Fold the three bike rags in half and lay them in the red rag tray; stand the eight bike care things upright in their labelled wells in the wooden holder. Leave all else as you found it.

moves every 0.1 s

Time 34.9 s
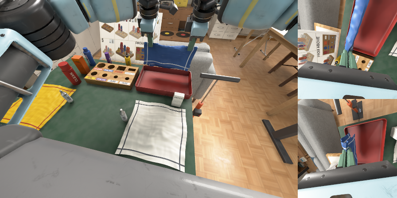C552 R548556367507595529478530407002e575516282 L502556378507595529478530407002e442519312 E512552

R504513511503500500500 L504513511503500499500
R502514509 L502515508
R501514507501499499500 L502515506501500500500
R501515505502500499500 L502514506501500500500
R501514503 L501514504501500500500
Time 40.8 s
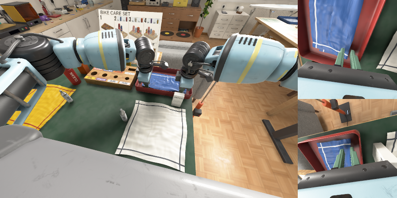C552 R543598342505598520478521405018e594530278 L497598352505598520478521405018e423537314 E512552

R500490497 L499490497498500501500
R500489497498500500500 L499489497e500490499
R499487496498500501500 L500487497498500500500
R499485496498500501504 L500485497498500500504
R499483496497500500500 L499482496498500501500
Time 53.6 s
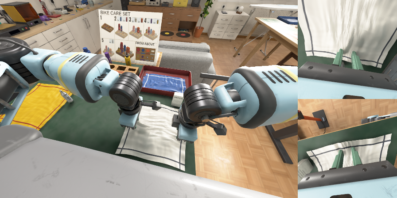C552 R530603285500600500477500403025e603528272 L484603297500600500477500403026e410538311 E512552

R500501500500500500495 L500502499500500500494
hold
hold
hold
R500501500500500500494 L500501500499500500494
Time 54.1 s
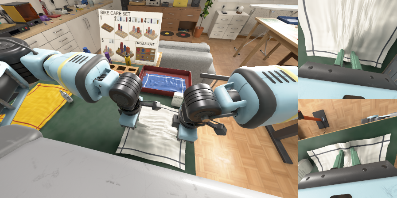C552 R530603285500600500477500403016e603528272 L484603297500600500477501403015e410538311 E512552

hold
hold
hold
R500501500500500500495 L499502500500500500496
hold
L499502499500500500497
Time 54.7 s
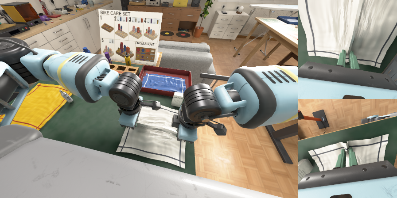C552 R530603285500600500477500403011e603528272 L484603297500600500477500403011e409538311 E512552

hold
R500501500500500500497 L500502500499500501497
R500501500500500500497
R500501501500500500497 L500501500500500500505
hold
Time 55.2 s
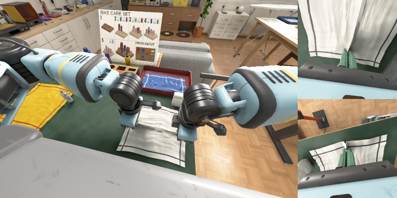C552 R530603285500600500477500403003e603528273 L484603297500600500477500403003e410538311 E512552

L500502500500500500495
hold
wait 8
R500500500 L500500500
R501499500 L500499500
R501496500 L501497500
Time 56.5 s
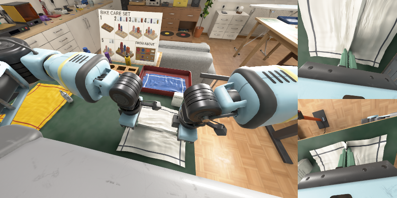C552 R530603285500600500477500403002e603527272 L484603296500600500477500403002e410538311 E512552

R501493500 L501493500e501493500
R502490500 L501490500e500492500
R503488500 L502489499e501492500
R503487499 L502487499
R502485499 L502485500
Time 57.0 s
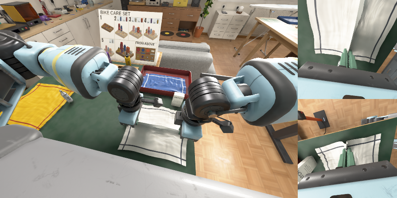C552 R531598285500600500477500403002e605524270 L485598296500600500476500403002e410533311 E512552

R501485500 L502486500
R501485500 L502485500
R501484500 L501484500
R501483500 L500483500
R500483500 L500484500
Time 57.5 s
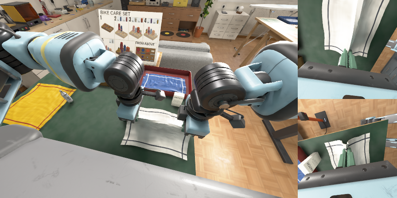C552 R532589284500600500477500403002e606520268 L486589296500600500476500403002e411529311 E512552

R500484500e500488496 L500484501
R500484500 L500483501
R500483500 L500483500
R500483500 L500483500
R500483500 L500483500
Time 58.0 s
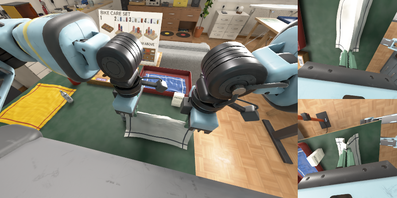C552 R532580284500600500477500403002e606515266 L486580296500600500476500403002e410525310 E512552

R500482501 L500482501
R501482502 L500482502e499488497
R501481503 L501481503e500488497
R501479505501500499500 L502479505501500500500e501488497
R502478506 L502478506e501489497
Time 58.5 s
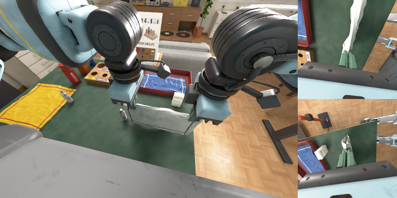C552 R532569286500600501477501403002e606510264 L486569297500600500476500403002e410519308 E512552

R501477507501500500500 L501477507502500500500e501487496
R502477508501500500500 L502477508
R502476508502500499500 L502477509502500500500
R502478508502500499500 L502478508
R501480507e497488495 L501480507502500500500
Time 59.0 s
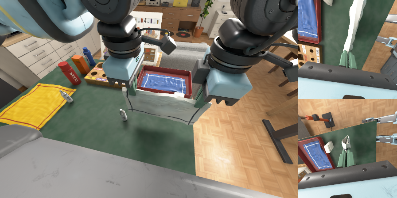C552 R533556290501600504477504403002e605505262 L487556302501600503476503403002e411512306 E512552

R501483506501500500500e498491496 L501483506
R501487504e498495498 L501487505501500500500
R501492503501500500500 L501492503
R500495503 L501495502
hold
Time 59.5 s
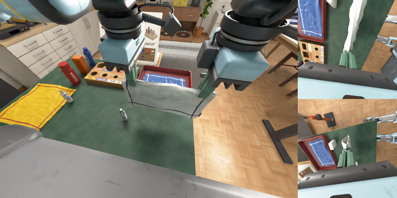C552 R534549292501600505477505403002e604502261 L488549304501600505476505403002e412510306 E512552

hold
hold
hold
hold
hold
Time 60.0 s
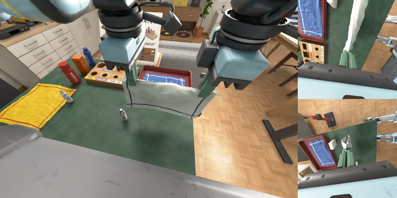C552 R534549292501600505477505403002e604502261 L488549304501600505476505403002e412510306 E512552

hold
hold
hold
hold
R500499503 L500499503
R500499507 L499499507501499499500
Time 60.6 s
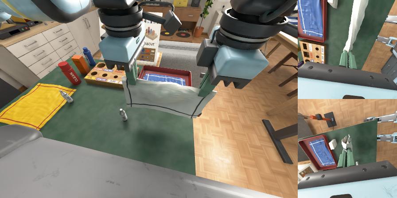C552 R534549293501600505477505403002e604502261 L488549305501600505477505403002e412510306 E512552

R500499513501500499500 L499498512
R499497519502500499500 L499497518502500500500
R499496525502500500500 L500497524502500500500
R500496530502500500500 L500497529502500499500
R501497533503500499500 L501497532503500499500e502501501
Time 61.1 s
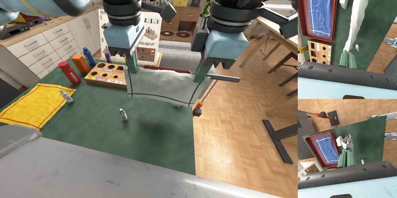C552 R534547306502600508477508403002e600503264 L488547317502600508477508403002e412511306 E512552

R502497534504499499500 L502497533504500500500e506498501
R505498535504499499500 L505497533504500500500e508499502
R507499535504500499500 L507499534504500499500e510503504
R509500535504500499500 L509500535504500499500e513502504
R509500535504500500500 L510500536504500499500e514500503
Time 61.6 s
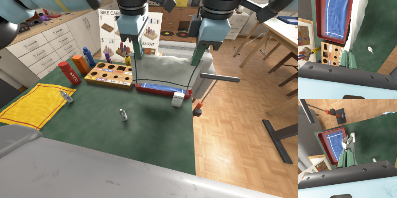C552 R537546323504599514478514404002e594505269 L491547334503599513477514404002e417512308 E512552

R510501535504500500500 L511500535504500499500
R510501535504500499500 L510501534504500499500
R509502534504500499500 L509503534505500499500
R508503532504500499500 L509504533505500499500
R508505531504500499500 L509505531504500499500
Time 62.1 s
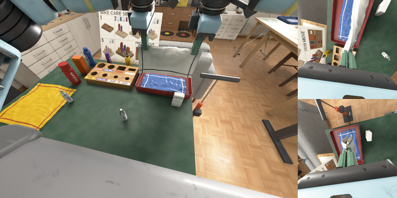C552 R542547342505598520478521405002e589508274 L496547353505598521478521405002e426514310 E512552

R507506530504500499500 L508506529504500499500
R507506529504500499500e487504507 L507506529504500499500
R506507528504500499500 L506506528504500499500
R506506527504500499500 L506507528504500499500
R506508526503500499500 L507508526503500499500e518503501
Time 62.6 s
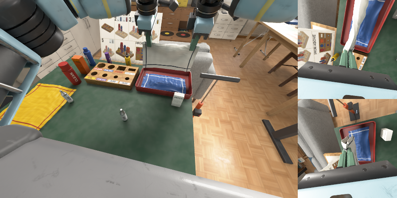C552 R547551360507596527478528406002e581512278 L500552370506596527478528406002e435517311 E512552

R505509524503500500500 L506508524503500499500
R504510521503500500500 L505509521504500499500
R504511517503500499500 L504512517
R502514513503500499500 L503514513502500500500
R502515510 L502514510502500500500
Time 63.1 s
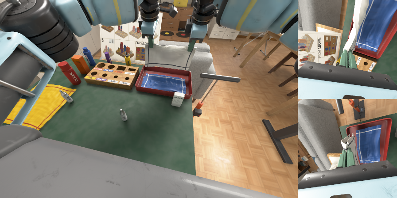C552 R549557369508595531478532408002e575517282 L503557380507595531478532408002e443520312 E512552

R502515508502500500500 L502515507502500500500
R501514506 L501515505
R501515504 L501514504501500499500
R500515501 L501514502
R500514500 L500514500
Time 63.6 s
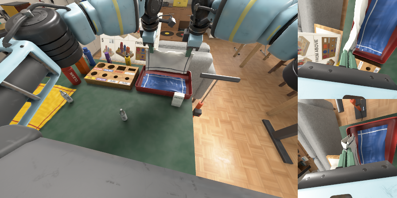C552 R550566371508594533479534408002e575521283 L503566382508594533479534408002e443525313 E512552

R500513499 L499513498
R499513497 L499513497
R499512496 L499512496
R499511495 L499511495499500500500e495502501
R499510493499500500500 L499511493e495499501
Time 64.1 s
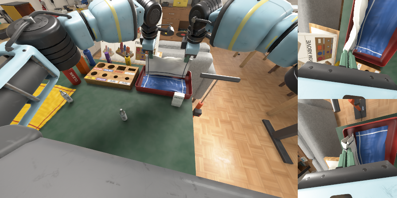C552 R549573369508594533479534408002e578524283 L503573380508594532479533408002e440528314 E512552

R498509491498500500500 L498510491499500501500e494501501
R498509490498500501500 L497509490498500501500
R498510489498500501500 L497509489498500500500
R498509489 L498509489498500500500
R498509490498500500500 L498509490498500500500
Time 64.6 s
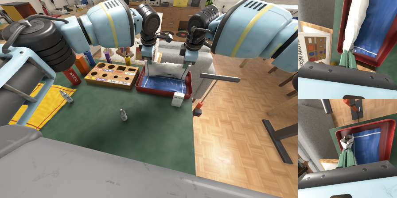C552 R548578364507595530478531407002e583525282 L502578375507595530479531407002e435529314 E512552

R498509490 L498509490498500500500
R498509490498500500500 L497509490498500500500
R498509490498500501500 L498510490498500501500
R498510491498500501500 L498510490
R498510491 L498510491499500500500
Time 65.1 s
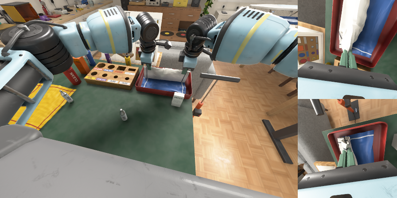C552 R547583359506596526478527406002e586527281 L500583369506596527478528406002e432532314 E512552

R497510491499500500500 L498510491498500500500
R498510491498500500500 L498510490
R498510490498500501500 L498510490498500501500
R498510490498500501500 L498510491
R498510491 L498510491498500500500
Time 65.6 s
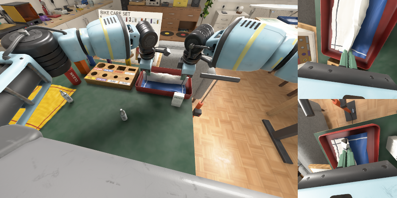C552 R545589353505597524478524406002e589528280 L499589364505597524478525406002e429534315 E512552

R498510491498500500500 L497510490498500500500
R498510490e503500499 L497510490498500500500
R498510490498500500500e503499498 L498510491e496501500
R498509491 L498509491499500501500
R498508491499500501500 L498508491499500500500
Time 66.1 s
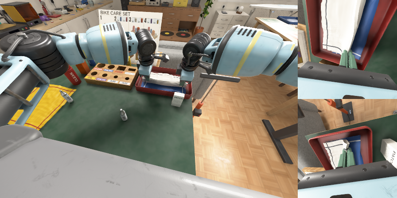C552 R544594349505598521478522405002e591529280 L498594360505597522478522405002e426535314 E512552

R498509491 L498510490498500500500
R498508491499500500500 L498508491
R498507491 L498506491
R499505493 L498505493
R499504494 L499504494
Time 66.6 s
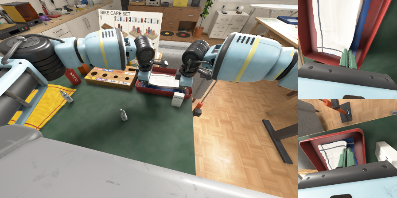C552 R543598344505598520478521405002e593530279 L497598355505598520478521405002e424537314 E512552

R499503496 L499503496
R499502498 L500502498
L500501499
hold
hold
R500500498500500500516 L500500499500500500516
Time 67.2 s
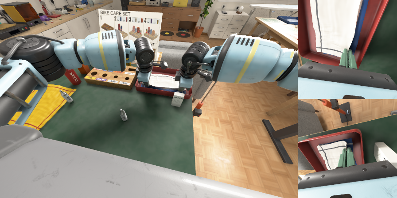C552 R543599343505598520478521405002e593531279 L497599354505598520478521405002e423538314 E512552

R500500497 L499500498
L499500498
hold
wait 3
R499499499 L500499499
R499498499 L500498499
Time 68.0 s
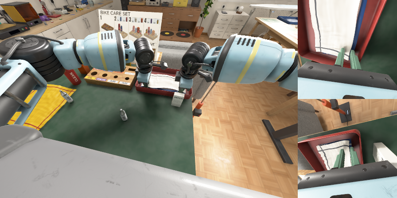C552 R543599342505598520478521405018e594530278 L496599353505598520478521405018e422538314 E512552

R500496498 L500496498
R500495497 L499495497
R499493497 L499493497
R499491497499500500500 L499491497499500501500
R499489496498500501500 L499489496498500501500
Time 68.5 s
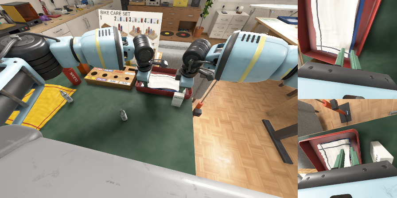C552 R542595341505598520478520405018e594529278 L496595351504598520478520405018e422536314 E512552

R500487496498500501500 L499488497498500500500
R500486496498500500500 L499486497498500500500
R499484496498500500505 L499483496498500501505e501488499
R498480496497500500500 L499480495497500501500
R499478495497500501508 L499478495497500500503
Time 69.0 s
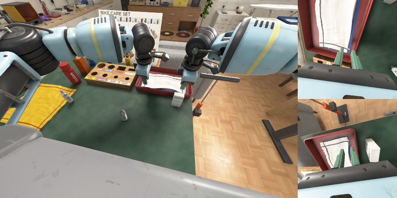C552 R542587339504599515478516404018e594525277 L496587349504599515478516404023e422532314 E512552

R499478494497500501500 L499477494497500501500
R498476493497500501507 L498476494498500501503
R494478491 L495479491498500501500
R490483488498500500500 L489483488497500501503
R483488483497500500500 L483487483497500500500
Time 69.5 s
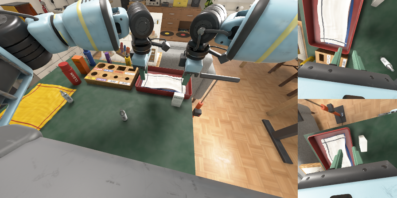C552 R540576335502599511478512403030e594519276 L494576345502599511477511403033e419527312 E512552

R477493478497500500504 L477493478497500500500e475494493
R472496474497500501500 L472496474497499501500
R470497472497500501500e490493502 L470498472497499501504
R469499472497500500500e486492503 L469499472497500501500
R469500472497500500504e485494504 L468499472497500501500
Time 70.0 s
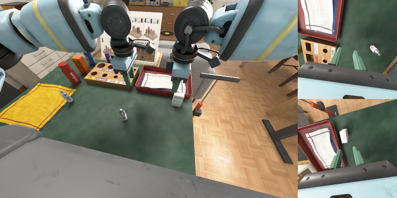C552 R524572320501600505478506403034e588515277 L478572330501600506478506403037e403525307 E512552

R469499472497500501500e485495504 L468498472497500501500
R470499472497500501500 L469499472497500500503
R473499475 L472499474497500500500
R476499479498499501500 L476499479497500501500
R483499485 L484500485
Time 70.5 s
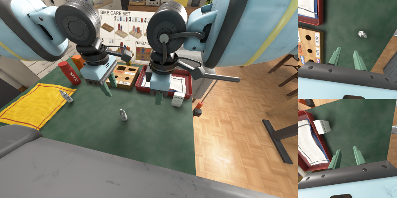C552 R509572307501600502478502403038e580513279 L463571317501600502478502402040e387527299 E512552

R490500491499500500503 L491500491e492497493
R496500496499500500500 L496499496499500500500
hold
hold
hold
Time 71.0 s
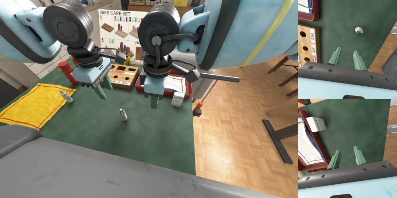C552 R505572303500600500478500402041e578513280 L459571314500600500478500402040e384526297 E512552

hold
hold
hold
B500502500
B500504500
R499500500 B499506500
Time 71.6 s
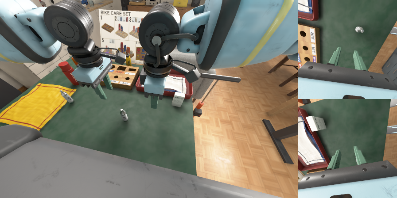C552 R505572303500600500478500402041e578513280 L459571314500600500478500402040e385526297 E512552

B499507500
B499508500
B499509500
B499509500
B499509500
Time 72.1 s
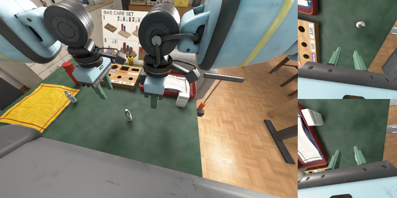C552 R505572303500600500478500402041e579513280 L459571314500600500478500402040e385526297 E512552

B499510500
B499509500
B499508500
B500507500
B500505499
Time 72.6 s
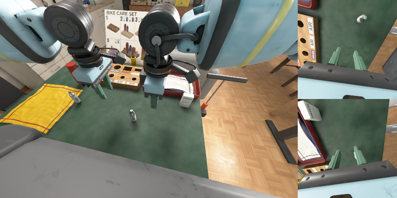C552 R505572303500600500478500402041e578513280 L459571314500600500478500402040e385526297 E512552

B500503500
hold
hold
hold
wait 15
B499501500
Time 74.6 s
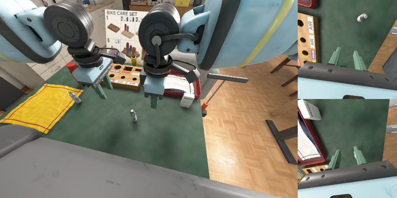C552 R505572303500600500478500402041e578513280 L459571314500600500478500402040e384526297 E512552

B494506500
B486514500
B478521500
B473527500
B471529500
